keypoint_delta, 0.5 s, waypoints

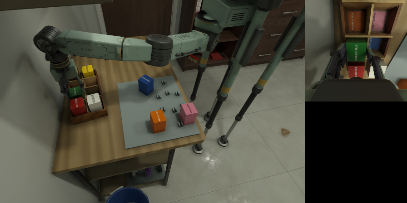R -338 526 515, 0 100 1, 93 0 36, 53. Base. Camera 1410, 0 75 66, 100 -1 0

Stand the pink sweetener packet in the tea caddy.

R521457496499500501499500500 B500500500
